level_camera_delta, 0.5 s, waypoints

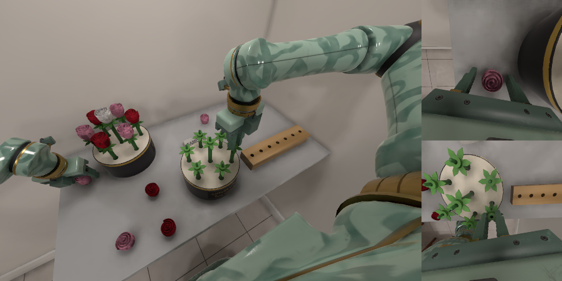R 67 333 279, -1 100 0, 77 1 63, 16. L -434 488 254, -8 96 26, 96 0 28, 64. Base. Camera 509, 0 76 65, 100 0 0

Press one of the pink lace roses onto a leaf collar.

R500500500500501500497 L500503500500500499474 B500500500
